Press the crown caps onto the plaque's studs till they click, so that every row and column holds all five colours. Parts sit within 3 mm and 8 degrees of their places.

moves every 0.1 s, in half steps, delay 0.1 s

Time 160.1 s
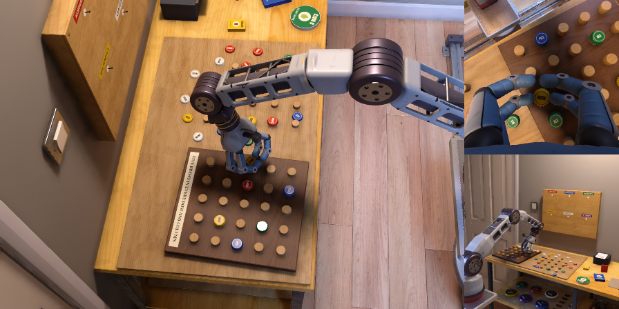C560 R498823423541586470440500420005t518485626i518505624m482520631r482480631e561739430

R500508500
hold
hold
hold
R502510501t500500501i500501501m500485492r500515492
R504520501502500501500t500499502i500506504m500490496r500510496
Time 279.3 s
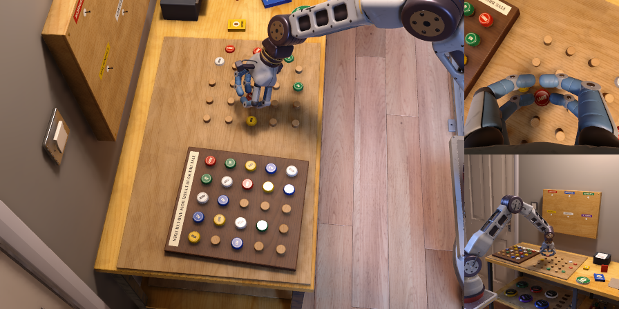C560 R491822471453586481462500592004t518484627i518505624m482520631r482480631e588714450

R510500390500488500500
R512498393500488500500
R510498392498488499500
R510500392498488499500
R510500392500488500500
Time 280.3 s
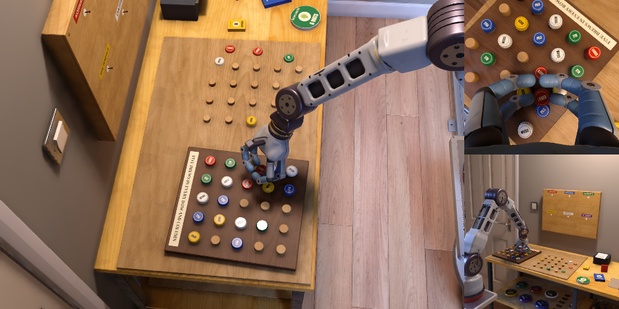C560 R497822414459587472444500583004t518484627i518505624m482520631r482480631e592705425

R508500411500490500500
R506502431498492499500
R505504456498494501500
R501510477
R500512492500498500500
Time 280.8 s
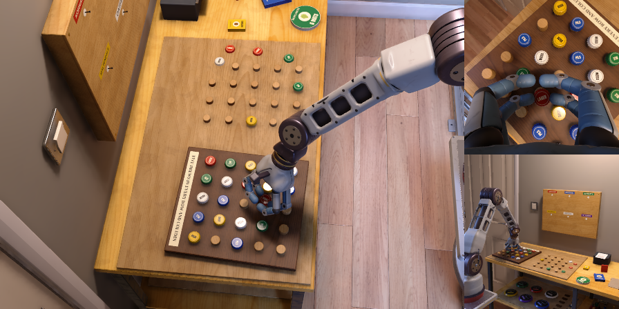C560 R499823395460586469438500579004t518484627i518505624m482520631r482480631e592704416

R501514498
R500508500
hold
hold
hold
R498510499t500499501i500501501m500485493r500515492
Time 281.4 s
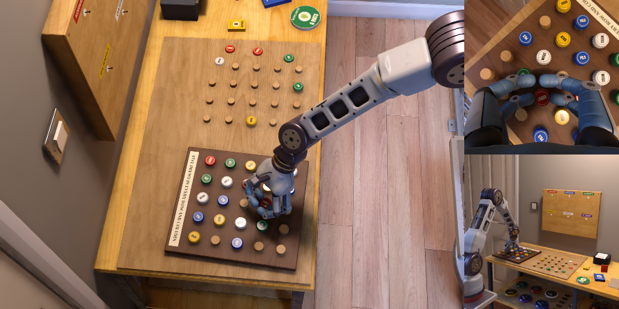C560 R499825394461587469438500578004t518484627i518505624m482520631r482480631e591705415

R498520499t500499502i500506503m500490496r500510496
R498524499t500498503i500512505m500496499r500504499
R498518499t500498503i500512505m500498500r500501500
R498510499
R500504500t500499501
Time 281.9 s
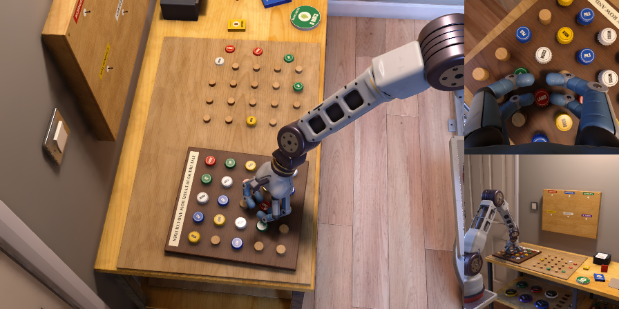C560 R498829394461587469438500578017t518482630i518516629m482520631r482480631e588707415

Ri500502501r500502499
Rm500497499
Rt500498500i500502500m500499499r500501499
R500500500t500495500i500505500m500502499r500498499
R500498500m500503499r500497499
R500490500t500497500m500503500r500497499
R500482500r500498500
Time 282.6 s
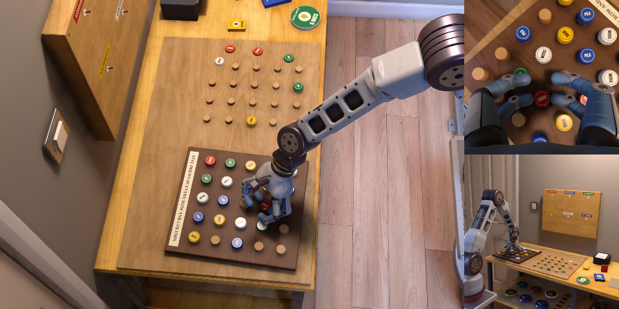C560 R498829394461587469438500578029t518477630i518522631m482522630r482478630e588707415

R499484502
hold
R500500500
hold
Rt500503500i500498500m500499500r500501500
Rt500506500i500495500m500495500r500504500
R501498498
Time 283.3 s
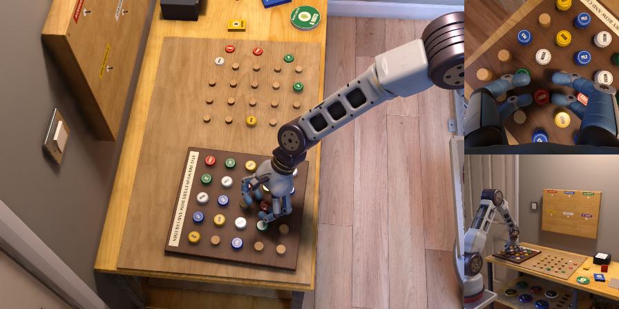C560 R498827394461587469438500578030t518477630i518523631m482523630r482477630e590706415

Ri500495500m500495500r500504500
R500498500t500502500i500495500m500495500r500504500
Rt500502500i500495500m500496500r500504500
R500504500t500502500i500495500m500496500r500504500
R500510500t500503500i500495500m500495500r500504500
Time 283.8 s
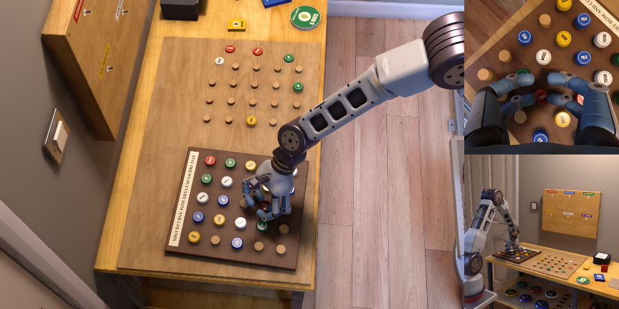C560 R498826394461587469438500578016t518483630i518515631m482516630r482483630e590706415

R500518500t500504500i500495500r500504501
R500530500t500504500i500495500m500495501r500504501
R500544500t500504500i500495500m500496501r500504501
R502544499t500504500i500495500r500503502
Rt500504500i500496500r500502503
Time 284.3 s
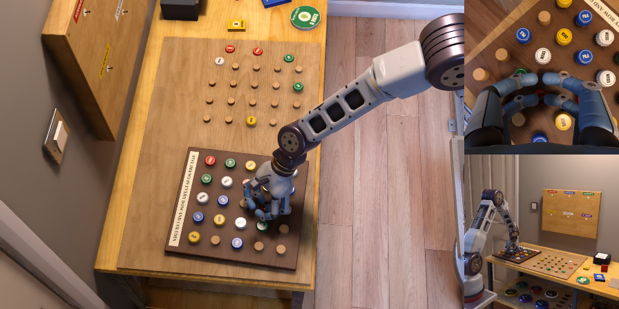C560 R498828394460586469438499579004t518488631i518508631m482510628r482487628e588707415

R503542497t500504500i500497500m500498503
Rt500504500
R503536497t500496500i500507500m500502504r500501504
R505514497t500492500i500510499m500507505r500498505
R504490501t500488500i500513499m500512505r500493505
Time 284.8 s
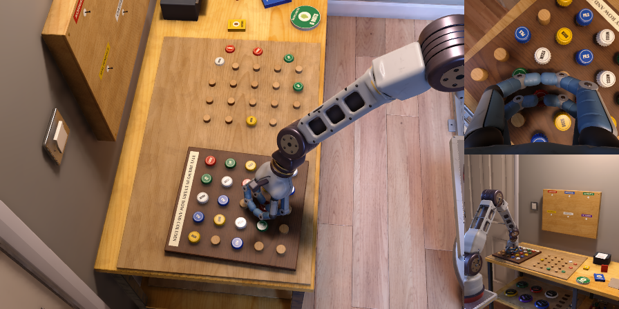C560 R498829394461587471438499578000t518492631i518507631m482510627r482486627e588707415

R505478518t500488501i500513500m500517505r500487506
R507472540497498503500t500489501i500513500m500519503r500482503
R511476566498496501500t500489501i500512500m500512500r500487500
R516484586499494502500t500491499i500509500m500506499r500492498
R519490604499494502500i500506500r500497498
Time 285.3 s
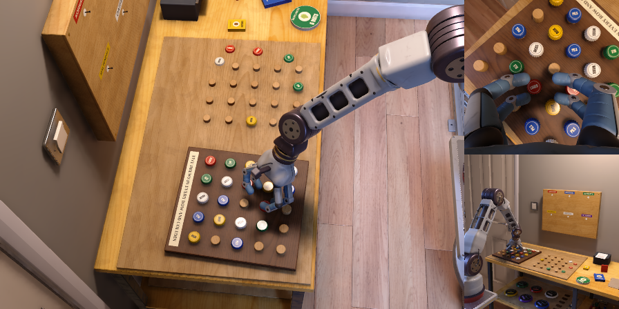C560 R500824402462587468437500578035t518474632i518525631m482530632r482472633e592705419

R521492611500494500500m500500499
R521496615501494498500
R521500615500494500500
R521502615500494500500
R519500615500494500500
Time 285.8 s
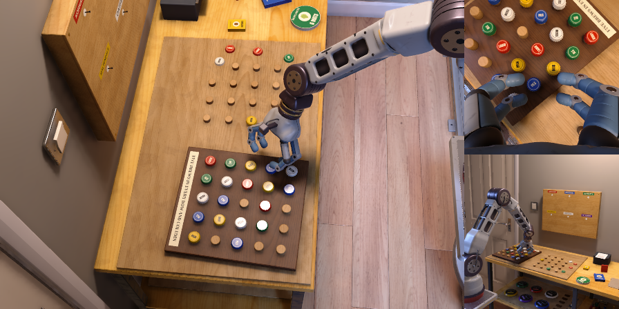C560 R505822431463586466433500574046t518468631i518531631m482531631r482469631e595704433

R519500615501494498500
R521502615501494498500
R522502613500494500500
R522500613500496500500
R519502615500496500500
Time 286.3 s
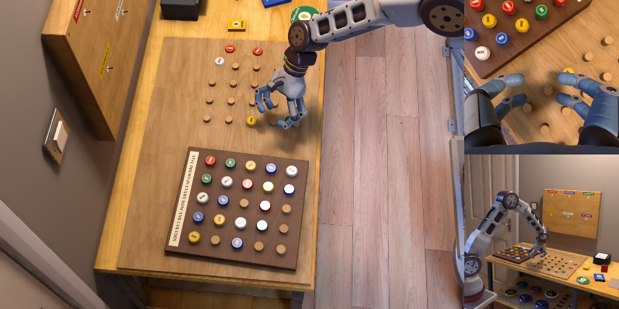C560 R511822461465586464429500570046t518469631i518531631m482531631r482469631e596708448

R519500615502494501500
R519502615502494501500
R521502615500494500500
R521508615500494500500
R521512611500496500500
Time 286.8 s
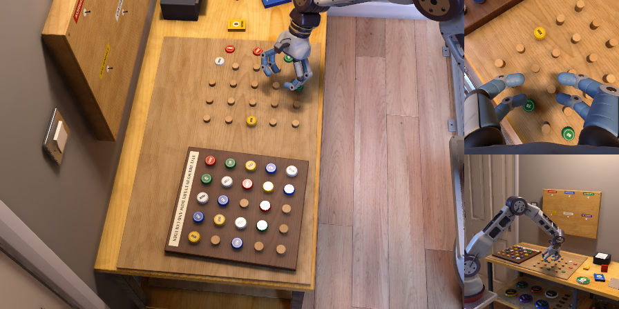C560 R516822491467586462425500566046t518469631i518531631m482531631r482469631e596715464

R517518595501496498500
R513522575501496498500
R507526546
R505526525
R501522509
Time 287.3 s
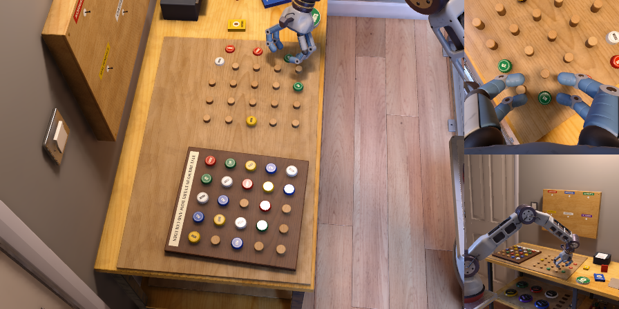C560 R520827513469586461423501563046t518469631i518531631m482531631r482469631e596726478

R501516502
hold
hold
hold
hold
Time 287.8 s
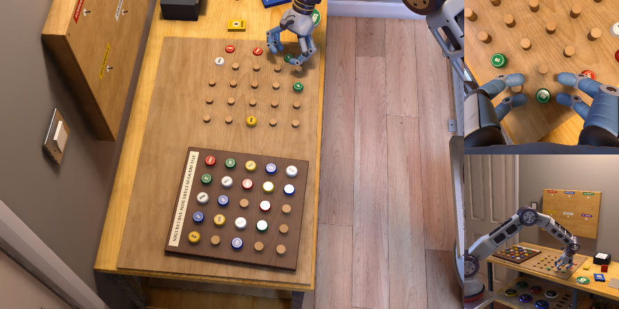C560 R521831514469587461423501564046t518469631i518531631m482531631r482469631e595728479

R498516501t500502500i500496500m500496500r500504500
R497528503t500506500i500493500m500493500r500507500
R499530504t500509500i500490500m500490500r500510500
R499516502t500511500i500489500m500489500r500511500
R500510500t500510500i500493500m500493500r500510500
Rt500507500i500495500m500495500r500505500
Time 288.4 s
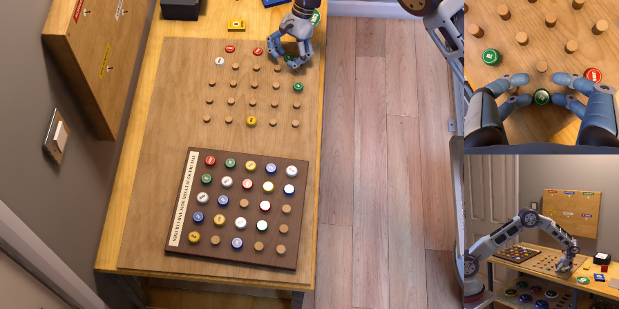C560 R520836515469587461423500563029t518477631i518522631m482522631r482478631e594731481

R501504498t500495499i500499499m500498499r500502499
Rt500495498i500495497m500493497r500507497
R501500498499500502500t500500497i500490494m500487494r500512494
R501494498t500506496i500486493m500483492r500516492
R500482500i500490495r500516491
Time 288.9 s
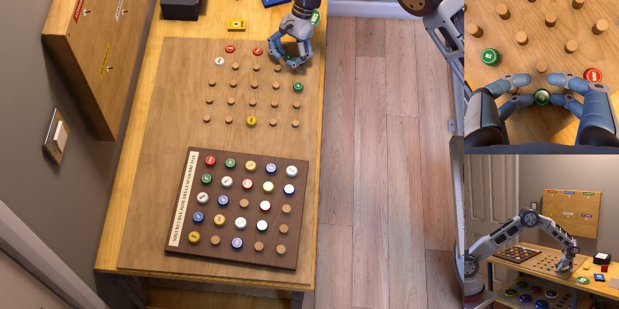C560 R520836515468587461423500563019t518479629i518514628m482521631r482480631e594731480

R498470499i500495498
R495460488t500501500i500499500
R494460479
R495474482
hold
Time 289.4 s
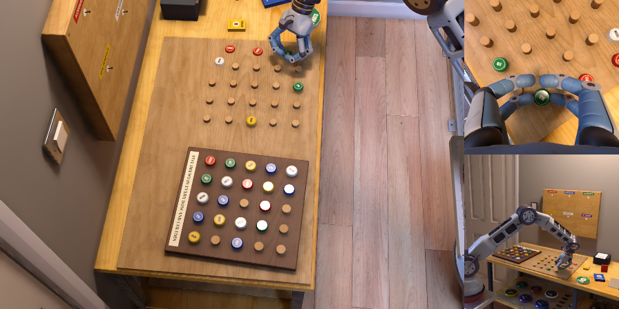C560 R520828513468586461423500564004t518484627i518505624m482520631r482479631e595726477

hold
hold
R495490482
R489482459
R481480433
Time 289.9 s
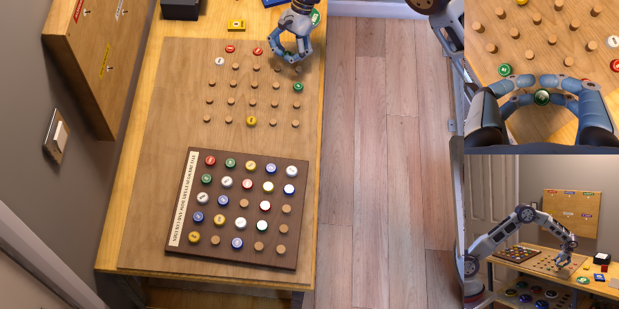C560 R519826509468586461423500564004t518484627i518505624m482520631r482479631e596725476

R475484417
R470488401
R470492393
R469496390
R469498390
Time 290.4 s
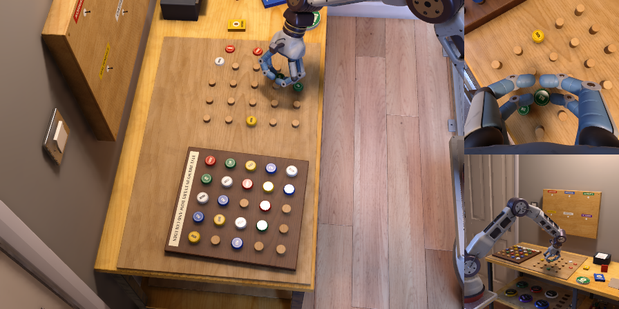C560 R512822485468586461423500564004t518484627i518505624m482520631r482479631e594717463

R467500390
R469500388
R469500388
R469498390
R469500390
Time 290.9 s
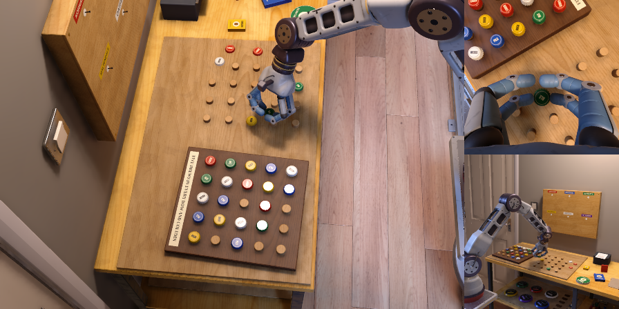C560 R503822456468586461423500564004t518484627i518505624m482520631r482480631e591711448

R469500390
R467500390500498500500
R469498390
R469500390500500500500
R469500390
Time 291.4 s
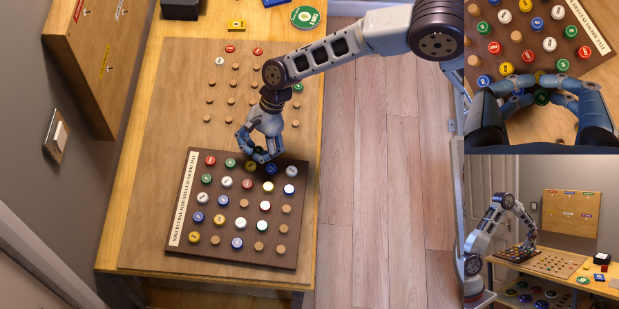C560 R495822427469587461422500563004t518484627i518505624m482520631r482480631e587710434

R467500390
R468498392
R474500408
R480502429
R486506456
